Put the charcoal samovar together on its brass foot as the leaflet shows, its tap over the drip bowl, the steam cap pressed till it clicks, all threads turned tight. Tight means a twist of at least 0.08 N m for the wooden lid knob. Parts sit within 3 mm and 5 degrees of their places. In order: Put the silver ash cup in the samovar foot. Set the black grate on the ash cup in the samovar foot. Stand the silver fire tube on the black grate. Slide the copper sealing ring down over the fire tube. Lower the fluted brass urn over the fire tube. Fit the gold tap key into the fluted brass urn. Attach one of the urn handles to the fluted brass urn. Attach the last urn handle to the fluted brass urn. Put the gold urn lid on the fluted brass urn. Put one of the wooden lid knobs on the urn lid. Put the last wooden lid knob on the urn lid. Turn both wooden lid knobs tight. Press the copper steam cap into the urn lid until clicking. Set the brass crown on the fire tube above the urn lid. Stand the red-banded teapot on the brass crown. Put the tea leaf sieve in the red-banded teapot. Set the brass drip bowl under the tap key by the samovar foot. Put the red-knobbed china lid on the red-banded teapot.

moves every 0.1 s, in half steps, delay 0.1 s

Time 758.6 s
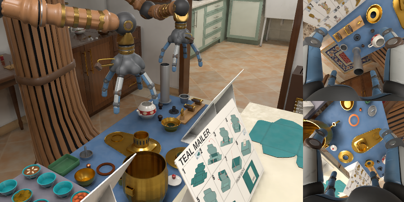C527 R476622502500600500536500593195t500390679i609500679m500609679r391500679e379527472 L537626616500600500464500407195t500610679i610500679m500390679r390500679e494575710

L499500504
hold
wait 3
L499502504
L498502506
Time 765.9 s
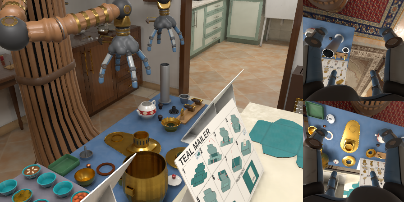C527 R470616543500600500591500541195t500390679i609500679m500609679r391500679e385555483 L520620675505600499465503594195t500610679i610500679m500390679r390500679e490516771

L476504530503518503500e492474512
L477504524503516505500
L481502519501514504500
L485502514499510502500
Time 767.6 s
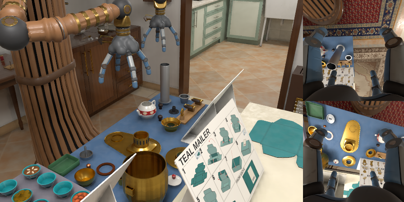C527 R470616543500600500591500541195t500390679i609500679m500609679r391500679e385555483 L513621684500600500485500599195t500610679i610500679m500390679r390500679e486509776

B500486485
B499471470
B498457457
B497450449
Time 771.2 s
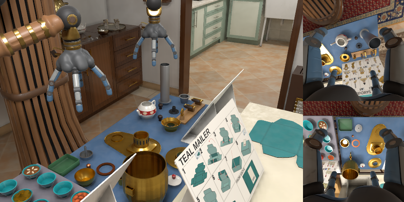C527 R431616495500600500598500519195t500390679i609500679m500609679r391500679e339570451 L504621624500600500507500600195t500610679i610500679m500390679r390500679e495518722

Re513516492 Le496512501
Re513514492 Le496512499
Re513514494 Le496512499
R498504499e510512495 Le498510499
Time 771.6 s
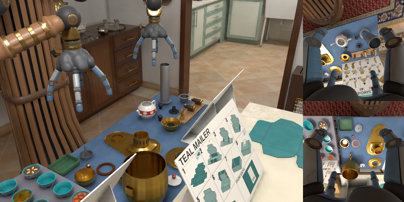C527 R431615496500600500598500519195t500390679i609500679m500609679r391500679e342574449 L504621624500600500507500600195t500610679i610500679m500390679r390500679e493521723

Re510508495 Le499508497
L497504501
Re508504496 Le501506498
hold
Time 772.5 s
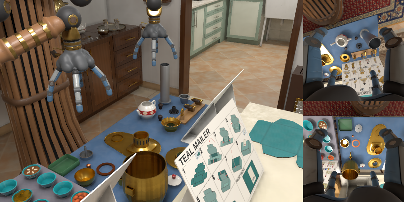C527 R431616496500600500598500519195t500390679i609500679m500609679r391500679e343577448 L504621624500600500507500600195t500610679i610500679m500390679r390500679e492523724

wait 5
R497506501 Lt500499500i499500500m500501500r501500500
R495526509t500506500i494500500m500494500r506500500e494480492 Lt500494500i494500500m500506500r506500500
R491552516t500512500i489500500m500489500r511500500e486454485 Lt500488500i488500500m500512500r512500500
R487578521t500511500i489500500m500489500r511500500e484470491 Lt500489500i488500500m500512500r512500500
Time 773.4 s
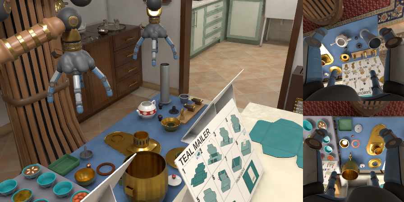C527 R431617496500600500598500519195t500390679i609500679m500609679r391500679e342576448 L504621624500600500507500600195t500609679i609500679m500391679r391500679e492523723

R485594527t500509500i489500500m500489500r511500500e488516505 Lt500491500i489500500m500511500r511500500
R484602529t500506500i489500500m500489500r511500500e489548513 Lt500494500i489500500m500511500r511500500
R484602529t500505500i489500500m500489500r511500500e490556518 Lt500495500i489500500m500511500r511500500
R486602529501502498500t500505500i489500500m500489500r511500500e489554520 Lt500495500i489500500m500511500r511500500
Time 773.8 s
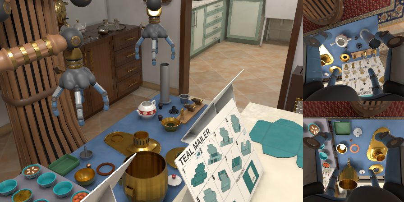C527 R428637502500600500598500519169t500405679i594500679m500594679r406500679e340577448 L504621624500600500507500600168t500595679i593500679m500407679r407500679e492523723

R486602529t500507500i489500500m500489500r511500500 Lt500493500i489500500m500511500r511500500
R484602529t500508500i489500500m500489500r511500500 Lt500492500i489500500m500511500r511500500
R484600529t500508500i489500500m500489500r511500500 Lt500491500i488500500m500511500r512500500
R485594527t500508500i489500500m500489500r511500500 Lt500491500i488500500m500512500r512500500
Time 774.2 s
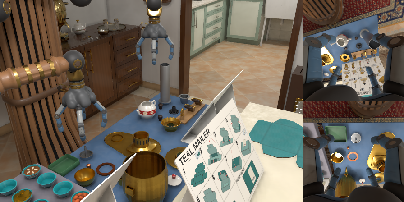C527 R425660508500600500598500519148t500413679i580500679m500580679r420500679e337589453 L504621624500600500507500600147t500587679i580500679m500420679r420500679e492523723

R488584525t500509500i489500500m500488500r512500500 Lt500491500i488500500m500512500r512500500
R490564518t500509500i488500500m500488500r512500500e493542523 Lt500491500i488500500m500512500r512500500
R492542512t500509500i488500500m500488500r512500500e494534519 Lt500491500i488500500m500512500r512500500
R496522507t500509500i488500500m500488500r512500500 Lt500491500i488500500m500512500r512500500
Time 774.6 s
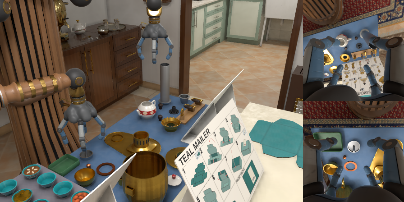C527 R423678513500600500598500519124t500424679i567500679m500567679r433500679e335600458 L504621624500600500507500600122t500576679i566500679m500434679r434500679e492523723

Rt500511500i488500500m500488500r512500500 Lt500489500i488500500m500512500r512500500
Rt500512500i487500500m500487500r513500500 Lt500488500i487500500m500513500r512500500
Rt500512500i487500500m500487500r513500500 Lt500488500i487500500m500513500r513500500
Rt500513500i487500500m500487500r513500500 Lt500487500i487500500m500513500r513500500
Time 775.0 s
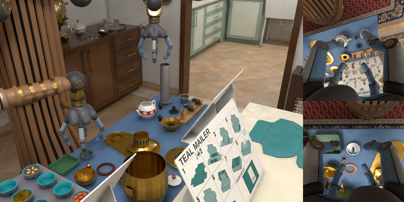C527 R423680514500600500598500519097t500436679i553500679m500553679r447500679e334602459 L504621624500600500507500600095t500563679i552500679m500448679r448500679e492523723

Rt500513500i487500500m500487500r513500500 Lt500487500i487500500m500513500r513500500
Rt500513499i487500499m500487499r513500499 Lt500487500i487500500m500513500r513500500
Rt500513499i487500499m500487499r513500499 Lt500487500i494500500m500507500r507500500
Rt500513500i489500500m500492500r508500500 Lt500487499i494500499m500506499r506500499
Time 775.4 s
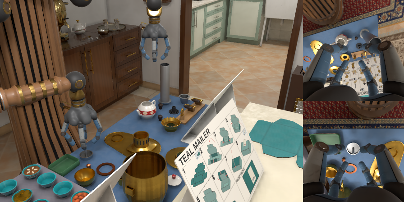C527 R423680514500600500598500519066t500452679i538500679m500538679r462500679e334602459 L504621624500600500507500600064t500547679i537500679m500463679r463500679e492523723

Rt500512500i495500500m500495500r505500500 Lt500487499i496500499m500504499r504500499
R496502499t500511500i496500500m500496500r504500500 L498500499t500495498i488500496m500512496r512500496
R497502497t500502499i494500498m500494498r506500498 L497500497t500499500i498500500m500502500r502500500
Rt500509495i482500492m500482492r518500492 Lt500499500
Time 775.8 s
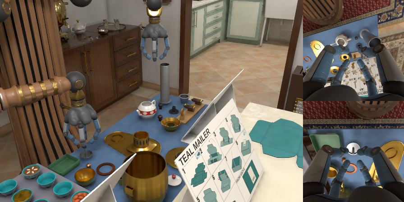C527 R423680514500600500598500518042t500467679i529500679m500529679r471500679e334602459 L504621624500600500507500600042t500532678i530500678m500470678r470500678e492523723

Rt500504500i499500500m500499500r501500500 Lt500491497i491500496m500509496r509500496
Rt500506499i495500498m500495498r505500498 Lt500500501i502500501m500498501r498500501
Rt500510496i489500494m500489494r511500494 Lt500500501i499500500m500501500r501500500
Rt500500501i506500502m500505502r495500502 Lt500496498i494500497m500506497r506500497
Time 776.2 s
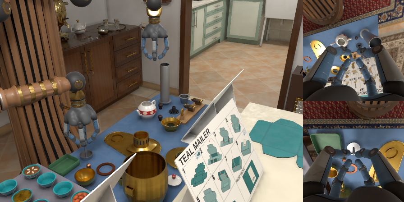C527 R423680513500600500598500518028t500474677i521500676m500521676r479500676e334602459 L504621623500600500507500600031t500528677i523500676m500477676r477500676e493523723

Rt500497503i509500504m500508504r492500504 Lt500499500i504500501m500496501r496500501
Lt500500501
hold
hold
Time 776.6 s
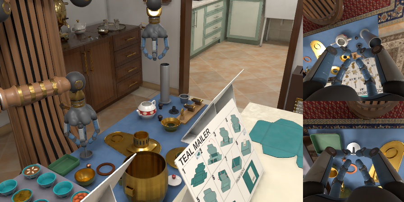C527 R423680513500600500598500519031t500474679i525500678m500525678r475500678e334602459 L504621623500600500507500600035t500528678i526500677m500474677r474500677e493523723

R495520503
R492536506
R492538504
R495528503
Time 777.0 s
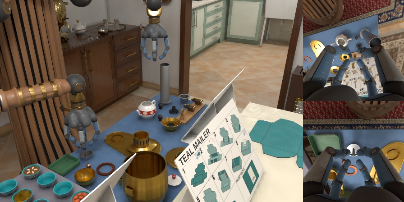C527 R422684514500600500598500518033t500473679i526500679m500526679r474500679e333603460 L504621623500600500507500600040t500530679i530500678m500470678r470500678e493523723

R496516501500502500500
hold
R498502499500500500500
Rt500504500i497500500m500497500r503500500
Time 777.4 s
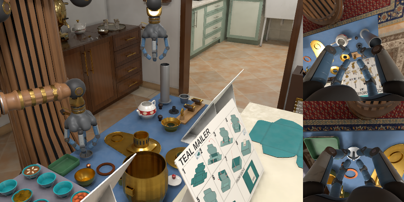C527 R422688514500600500598500518033t500473679i527500679m500526679r474500679e333605461 L504621623500600500507500600040t500530679i530500678m500470678r470500678e493523723

Rt500506500i495500500m500495500r505500500
Ri495500500
Rt500506500i495500500m500495500r505500500
Rt500506500i495500500m500495500r505500500
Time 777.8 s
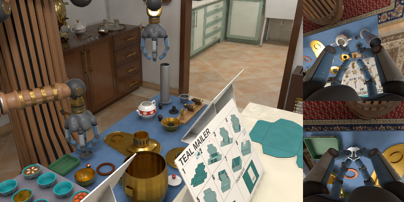C527 R422688514500600500598500518025t500478679i523500679m500523679r478500679e333605461 L504621623500600500507500600040t500530679i530500678m500470678r470500678e493523723

Rt500506500i495500500m500495500r505500500
Rt500506500i494500500m500495500r506500500
Rt500506500i494500500m500494500r506500500
Rt500506500i494500500m500494500r506500500
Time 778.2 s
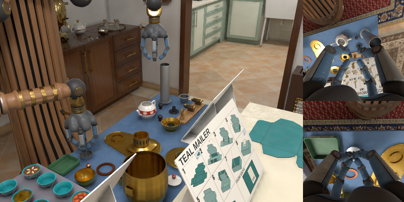C527 R422688514500600500598500518012t500486679i517500679m500517679r484500679e333605461 L504621623500600500507500600040t500530679i530500678m500470678r470500678e493523723

Rt500506499i494500499m500499499r506500499
Rt500501499i493500499r502500499
Ri493500499
Rt500506497i494500496m500491496r508499496
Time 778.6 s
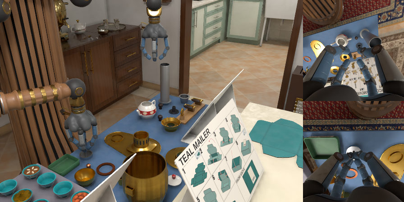C527 R422688514500600500598500518007t500489680i513500680m500516680r486500680e333605461 L504621623500600500507500600040t500530679i530500678m500470678r470500678e493523723

Rt500510495i490500493m500486494r513500493
Ri489500492m500486494r515500492
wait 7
R497484501t500505498i494501497m500493497r507500497
R500466500t500501500i499500500m500499500r501500500
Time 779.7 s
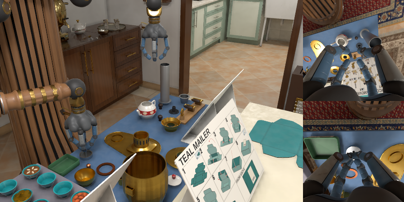C527 R422688514500600500598500518004t500490679i511500679m500514679r487500680e333605461 L504621623500600500507500600040t500530679i530500678m500470678r470500678e493523723

R503464499t500499500i501500500m500501500r499500500
R503474499t500498499i502500499m500501499r499500499
R500486500t500498499i502500499m500502499r498500499
Rt500497499i503500499m500502499r498500499
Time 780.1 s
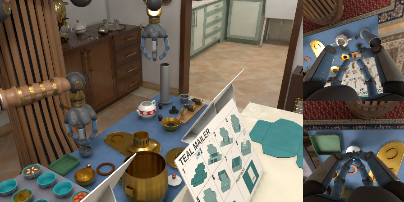C527 R422681514500600500598500518008t500488679i513500679m500516680r485500680e334602459 L504621623500600500507500600040t500530679i530500678m500470678r470500678e493523723

Rt500492500i508500500m500507500r493500500
Rt500487500i512500500m500512500r488500500
Rt500488500i511500501m500510500r490500500
Rm500506500
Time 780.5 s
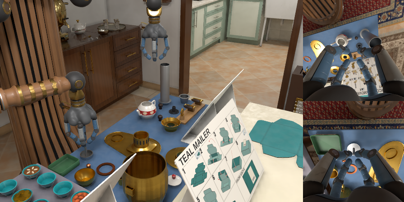C527 R422680514500600500598500518026t500478679i521500678m500523679r478500679e334602459 L504621623500600500507500600040t500530679i530500678m500470678r470500678e493523723

hold
hold
Ri501500500
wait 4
R501520503500498500500
R503536503
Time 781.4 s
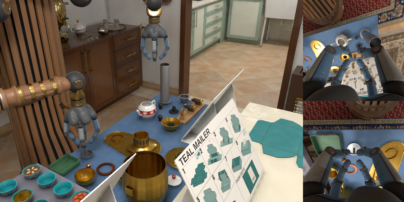C527 R422680514500600500598500518034t500473679i527500679m500527679r473500679e334602459 L504621623500600500507500600040t500530679i530500678m500470678r470500678e493523723

R501538503
R497528501
R498516499
hold
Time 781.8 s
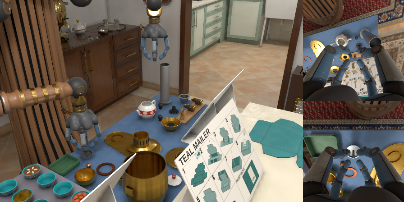C527 R423687514500600500598500519034t500473679i527500679m500527679r473500679e335605461 L504621623500600500507500600040t500530679i530500678m500470678r470500678e493523723

hold
Rt500503500i497500500m500497500r503500500
Rt500505500i494500500m500495500r506500500
Rt500505500
Rt500505500i494500500m500495500r506500500
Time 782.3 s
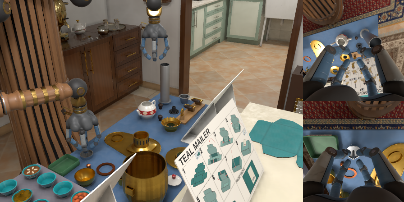C527 R423688514500600500598500519032t500474679i526500679m500526679r474500679e334605461 L504621623500600500507500600040t500530679i530500678m500470678r470500678e493523723

Rt500505500i494500500m500495500r506500500
Rt500505500i494500500m500495500r506500500
Rt500505500i494500499m500494500r506500499
Rt500505500i493500499m500494500r507500499
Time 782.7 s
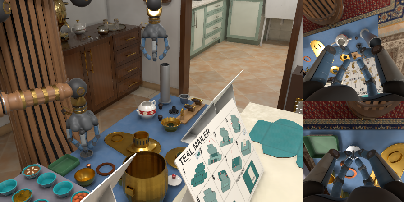C527 R423688514500600500598500519018t500482679i518500680m500520679r482500680e334605461 L504621623500600500507500600040t500530679i530500678m500470678r470500678e493523723

Rt500505500i494500500m500494500r506500500
Rt500505500i495500500m500494500r505500500
Rt500500499i500500499m500494499r500500499
Rt500502499i497500498m500497499r503500498
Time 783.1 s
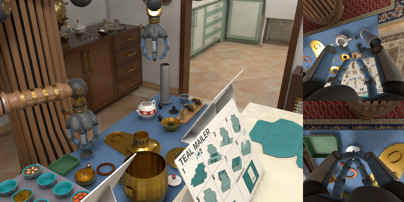C527 R423688514500600500598500519008t500487680i513500680m500514680r487500680e334605461 L504621623500600500507500600040t500530679i530500678m500470678r470500678e493523723

Rt500506497i491500495m500493495r510500495
Rt500510495i485500492m500488492r515500492
Rt500512493i482500490m500484490r518500490
hold
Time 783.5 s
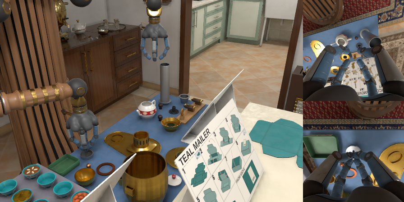C527 R423688514500600500598500519005t500488679i512500679m500512679r488501680e334605461 L504621623500600500507500600040t500530679i530500678m500470678r470500678e493523723

hold
R499478502
R504454501
R518446504
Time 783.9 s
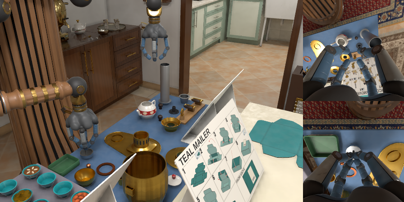C527 R423685515500600500598500519004t500488679i512500679m500512679r488501679e335605461 L504621623500600500507500600040t500530679i530500678m500470678r470500678e493523723

R535452507
R561452513e575486495
R580452518e595486499
R591456519e603488506
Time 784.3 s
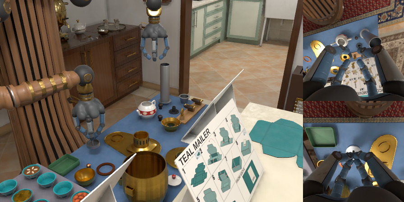C527 R434673516500600500598500519004t500488679i512500679m500512679r488501679e344602459 L504621623500600500507500600040t500530679i530500678m500470678r470500678e493523723

R594462520e604488511
R598466521e604486517
R598470521e601484520
R599476520e597480525
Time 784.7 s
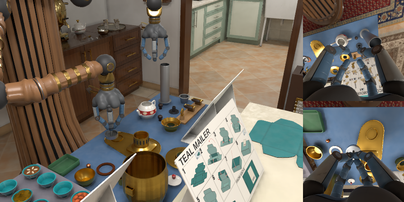C527 R455665521499600500598501519004t500488679i512500679m500512679r488501679e367599462 L504621623500600500507500600040t500530679i530500678m500470678r470500678e493523723

R599480518e594478528
R596486516e587476530
R588490514r517498491
R566494509
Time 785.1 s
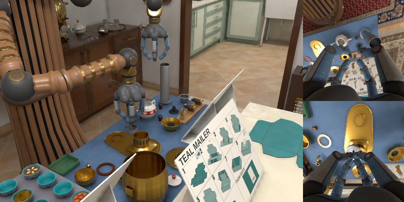C527 R477661525499600500598501519004t500488679i512500679m500512679r488501679e387595468 L504621623500600500507500600040t500530679i530500678m500470678r470500678e493523723

R541498505
R516500501
hold
hold
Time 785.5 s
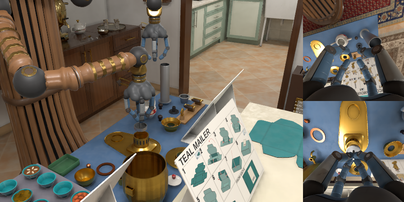C527 R485660527499600500598501519004t500488679i512500679m500512679r488500680e396593472 L504621623500600500507500600040t500530679i530500678m500470678r470500678e493523723

hold
hold
R498500499
hold
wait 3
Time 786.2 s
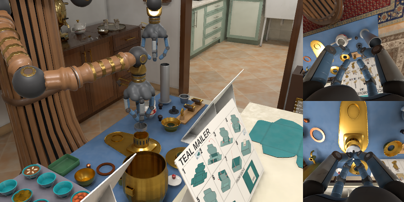C527 R485660526500600500598500519004t500488679i512500679m500512679r488500680e396593472 L504621623500600500507500600040t500530679i530500678m500470678r470500678e492523723

R498520499
R498540499m499484491r517498490
R498542499498500499500
R496534499
